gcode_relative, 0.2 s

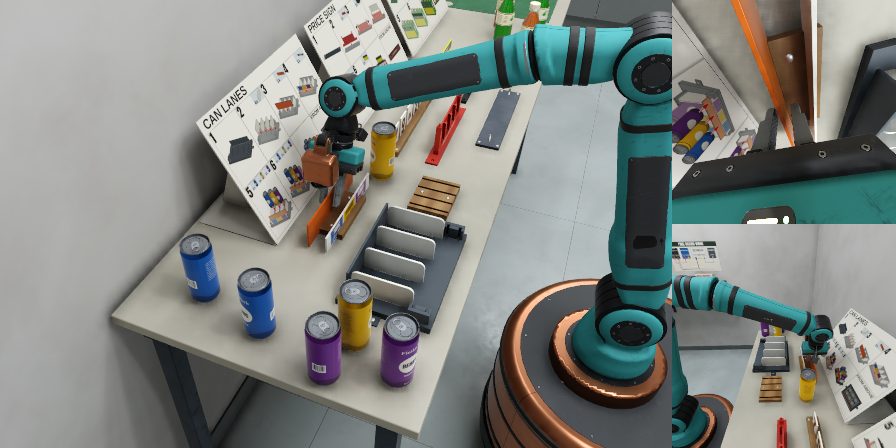R 728 -126 48, 13 32 -94, -92 39 0, 20. Camera 695 858 861, 2 -74 -67, -100 -2 -1

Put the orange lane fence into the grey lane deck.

G91 G1 X0.3 Y0.7 Z-0.4 A-0.6 B-0.2 C0.0 S0.3
